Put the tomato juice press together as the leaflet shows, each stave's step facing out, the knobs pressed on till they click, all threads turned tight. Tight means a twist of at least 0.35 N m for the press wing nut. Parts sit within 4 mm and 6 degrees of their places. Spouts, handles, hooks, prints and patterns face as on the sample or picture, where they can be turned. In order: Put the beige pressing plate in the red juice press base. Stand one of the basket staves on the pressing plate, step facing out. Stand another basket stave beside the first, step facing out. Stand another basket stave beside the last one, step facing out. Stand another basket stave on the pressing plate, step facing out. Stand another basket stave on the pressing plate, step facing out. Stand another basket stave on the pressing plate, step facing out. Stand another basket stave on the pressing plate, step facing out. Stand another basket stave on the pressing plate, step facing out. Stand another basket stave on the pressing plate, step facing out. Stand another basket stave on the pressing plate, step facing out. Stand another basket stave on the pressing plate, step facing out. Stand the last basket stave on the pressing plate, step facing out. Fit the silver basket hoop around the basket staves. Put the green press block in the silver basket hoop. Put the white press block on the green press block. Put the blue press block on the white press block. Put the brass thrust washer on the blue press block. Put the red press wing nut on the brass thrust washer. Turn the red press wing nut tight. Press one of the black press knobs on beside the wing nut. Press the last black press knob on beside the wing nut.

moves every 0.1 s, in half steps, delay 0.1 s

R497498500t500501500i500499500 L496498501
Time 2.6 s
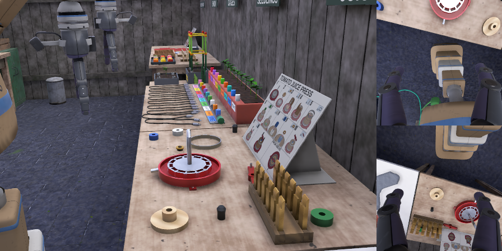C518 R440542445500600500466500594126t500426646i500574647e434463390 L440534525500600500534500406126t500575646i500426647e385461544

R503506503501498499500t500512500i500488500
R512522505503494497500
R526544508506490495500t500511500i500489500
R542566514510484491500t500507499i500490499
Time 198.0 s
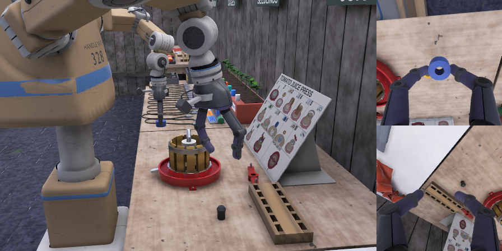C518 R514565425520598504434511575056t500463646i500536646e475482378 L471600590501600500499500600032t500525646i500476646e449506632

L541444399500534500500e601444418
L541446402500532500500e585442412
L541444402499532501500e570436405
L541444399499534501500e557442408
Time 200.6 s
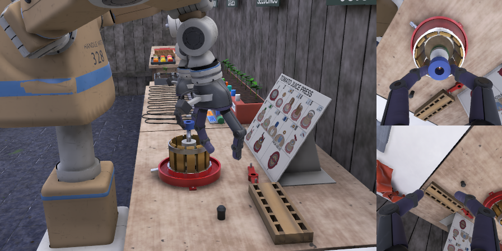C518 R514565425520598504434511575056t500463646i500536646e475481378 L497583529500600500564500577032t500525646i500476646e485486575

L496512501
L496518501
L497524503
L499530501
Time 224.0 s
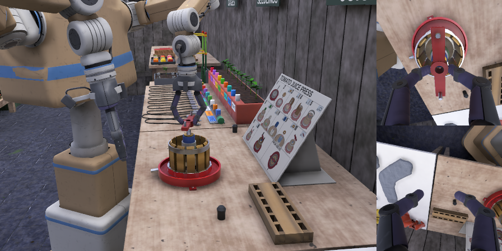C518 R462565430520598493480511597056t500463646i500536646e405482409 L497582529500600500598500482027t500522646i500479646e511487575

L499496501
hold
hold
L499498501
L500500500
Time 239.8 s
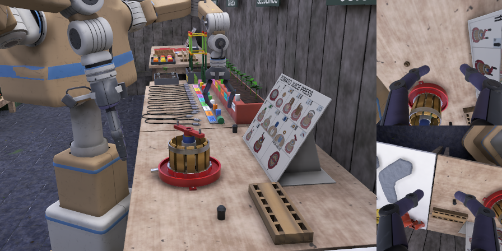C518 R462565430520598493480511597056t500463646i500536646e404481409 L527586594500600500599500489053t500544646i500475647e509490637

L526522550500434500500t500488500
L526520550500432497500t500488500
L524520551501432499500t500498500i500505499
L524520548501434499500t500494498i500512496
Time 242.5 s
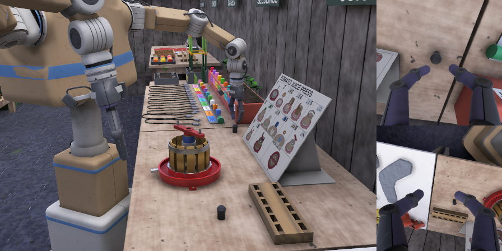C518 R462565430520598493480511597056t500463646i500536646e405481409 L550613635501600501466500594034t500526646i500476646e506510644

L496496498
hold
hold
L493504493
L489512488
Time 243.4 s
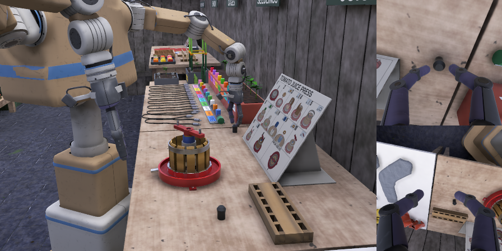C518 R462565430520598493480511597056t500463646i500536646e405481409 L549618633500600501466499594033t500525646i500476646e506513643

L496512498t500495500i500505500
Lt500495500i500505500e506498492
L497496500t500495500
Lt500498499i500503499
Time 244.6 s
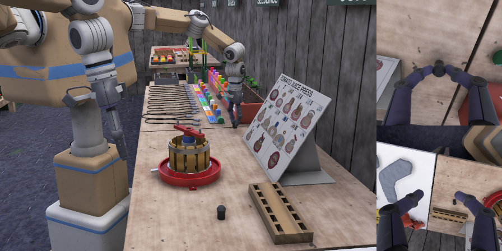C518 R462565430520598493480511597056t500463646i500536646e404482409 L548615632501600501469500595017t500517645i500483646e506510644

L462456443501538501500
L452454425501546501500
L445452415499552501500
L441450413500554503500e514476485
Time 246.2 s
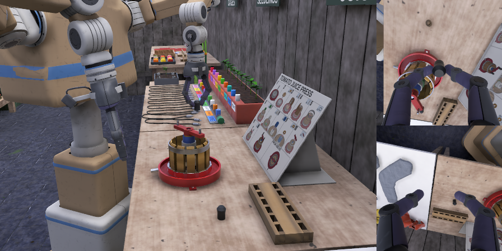C518 R462565430520598493480511597056t500463646i500536646e405481409 L504575564501600501593499536017t500517645i500483646e515481609

L451462428499546501500e483470421
L458480438500540503500e485484430
L463500447500532503500
L471520459499528501500
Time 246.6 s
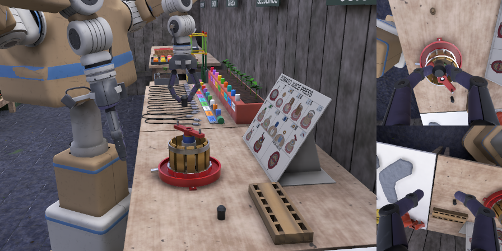C518 R462565430520598493480511597056t500463646i500536646e405481409 L493568548501600501600499502017t500517645i500483646e512474591

L476536468499528501500
L487540482499518501500
L493534495499508499500
L497520503499502499500
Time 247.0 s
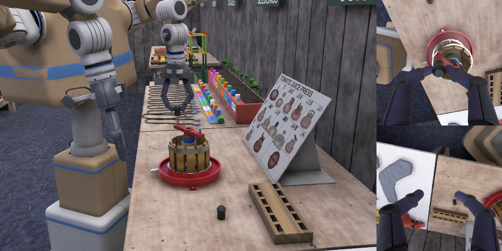C518 R462565430520598493480511597056t500463646i500536646e405481409 L488574540500600501599500483017t500517645i500483646e511479580

L497506503
hold
hold
L500498503
hold
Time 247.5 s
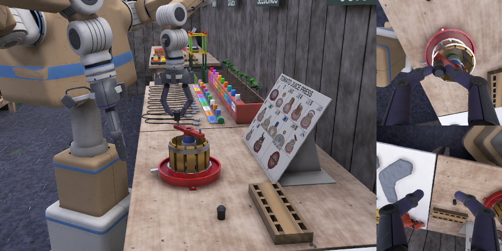C518 R462565430520598493480511597056t500463646i500536646e405481409 L488577540501600501598499482017t500517645i500483646e511481579

L500498506497500500500
L498500510494500503500
L498502510494500503500
L500506508
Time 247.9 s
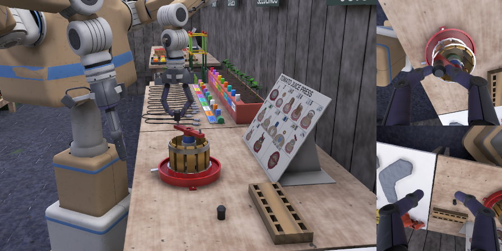C518 R462565430520598493480511597056t500463646i500536646e405481409 L488578540500600498598500482017t500517645i500483646e512481581

L498508504
L499510501
L497510503
L498504504
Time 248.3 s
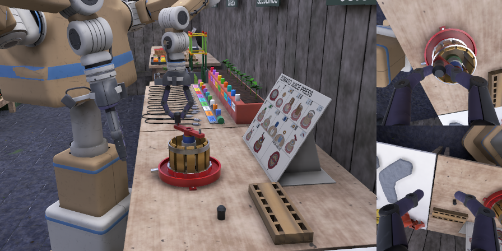C518 R462565430520598493480511597056t500463646i500536646e404481409 L488580541500600498598500482017t500517645i500483646e513483582

hold
hold
hold
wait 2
L500500506
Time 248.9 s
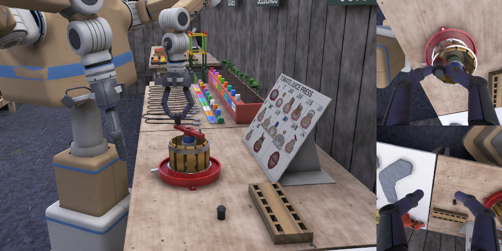C518 R462565430520598493480511597056t500463646i500536646e404481409 L488580541500600498598500482017t500517645i500483646e513484582

hold
hold
hold
L497500503t500478490i500531485
L496504501t500469483i500542473
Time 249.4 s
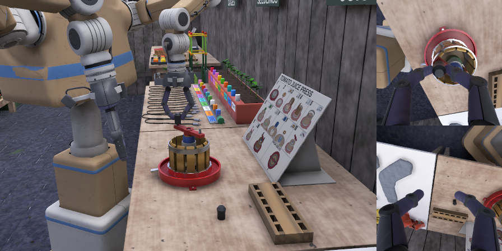C518 R462565430520598493480511597056t500463646i500536646e405481409 L488581541500600498598500482017t500517645i500483646e513484582

L496508501t500471485i500539476
L496510501t500477489i500532483
L497510503t500479490i500529485
L497512503t500476488i500534481
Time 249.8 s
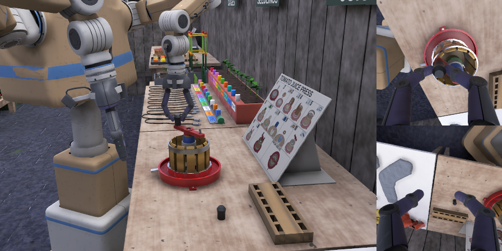C518 R462565430520598493480511597056t500463646i500536646e405481409 L488582541500600498598500482016t500516645i500484645e513485581

L496516504t500473486i500537478
L496520504t500470484i500541474
L500498503500500500500t500469483i500542473
L497496503
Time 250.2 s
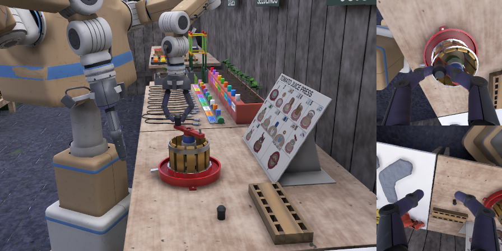C518 R462565430520598493480511597056t500463646i500536646e405481409 L488583541500600498598499482015t500516644i500485644e513486581

Li500542472
L497500503
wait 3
L496498504
L496492504499500501500
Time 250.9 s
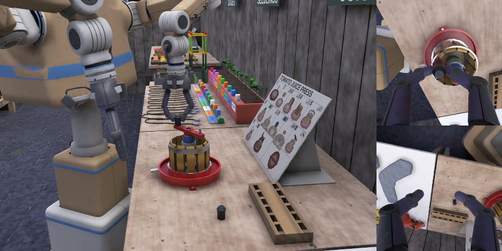C518 R462565430520598493480511597056t500463646i500536646e404481409 L488582541500600498598499482015t500516645i500485645e513485581

L498498504500500500500
L497498503
hold
L497498503
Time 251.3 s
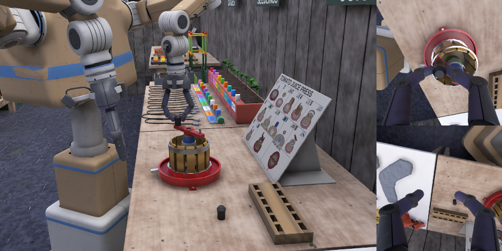C518 R462565430520598493480511597056t500463646i500536646e404481409 L488582541500600498598499482015t500516645i500485645e513485581

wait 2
L494498503497500503500t500473486i500537478
Lt500488495i500517493
Lt500501500i500499500
L494498503500502503500t500503500i500497500
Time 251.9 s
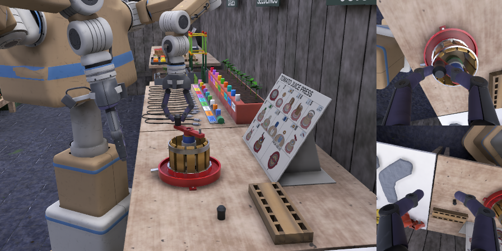C518 R462565430520598493480511597056t500463646i500536646e404481409 L488582541500600497598500483016t500517645i500484645e513486582

Lt500503500i500496500
hold
R501498504t500506500i500494500 L499496501
R512508511501502499500t500501500i500498500 L499482501
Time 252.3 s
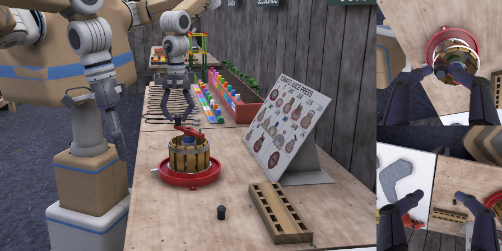C518 R462565430520598493480511597056t500463646i500536646e404481409 L488582541498600497598501482024t500522645i500481645e514486582

R526518520500506497500t500506499i500491499 L500464503
R548534532502510496500t500505500i500495500 L501446504499496499500
R566548543502514493500t500504500 L505434509499492499500i500499500
R578558551503516492500t500504501i500496501 L517440519500488497500t500501500i500498500
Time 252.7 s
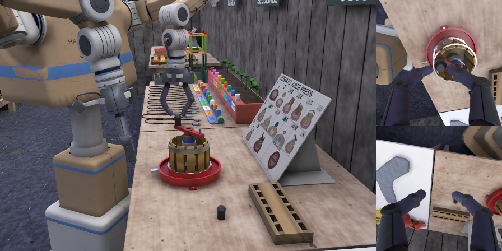C518 R468570433521598493484510598044t500469645i500530646e412483411 L488575541499600496599501483025t500522645i500480645e513481584

R584562554505516490500t500500501i500499500 L530454530499482496500t500502501i500497501
R584562554505516490500t500506499i500491498 L546472542497476494500
R586564554505516490500t500503500i500498500 L558486553496470493500i500498501
R586564554505516490500t500505499i500493499e575552562 L572494565496466493500e505502587
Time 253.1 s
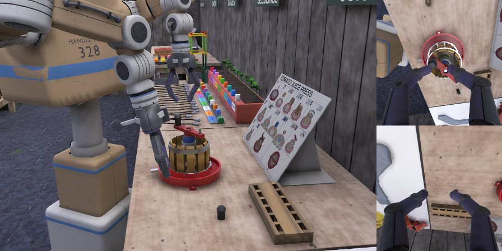C518 R486583443525597494496508600038t500472646i500526646e430492419 L495566546502600495600497496029t500523646i500478646e513474595

R585564555505518490500t500500501i500501501e567552569 L580498571493462493500e499508592
R582562552505518490500t500499500 L583498571492462491500
R580560550505516490500i500503501 L583498571492462491500
R566556540505512490500 L576498566493464493500
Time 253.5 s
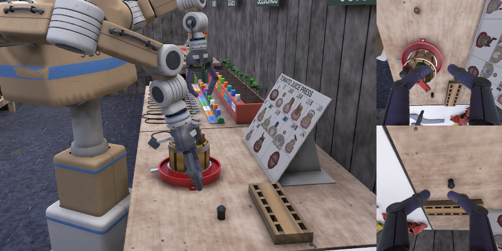C518 R505598455529596494510504599031t500475646i500523646e445504433 L512565561510599492597493524030t500523646i500477646e513476615

R548550529503510492500 L566496559495468494500
R527546516502508493500 L552496542495476494500
R510540505 L533496527496484496500
R500522500 L514496512499492496500
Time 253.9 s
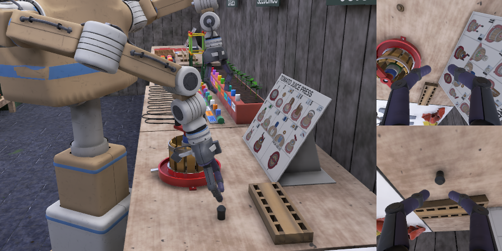C518 R517610462533594494518501598034t500474646i500525647e451515446 L528565573515598489588491546030t500523646i500477646e510481631

hold
hold
hold
L497498500
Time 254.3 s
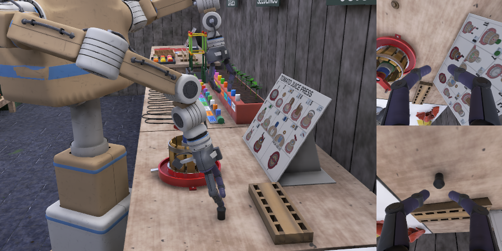C518 R517613462534594493518500598034t500474646i500525647e451518447 L530565575518598489586490549030t500523646i500477646e509481632

R496498496
hold
hold
R496496498
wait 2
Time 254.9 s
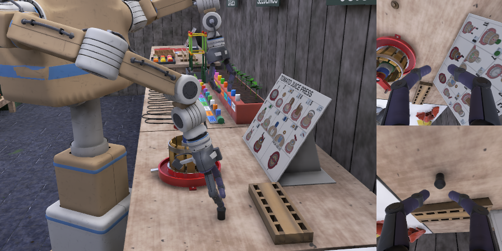C518 R517613462534594493518501598034t500474646i500525647e451518447 L530565575518598489586490549030t500523646i500477646e509481632

R497506500
R497514500
R496524501
R496530501t500504500i500495500
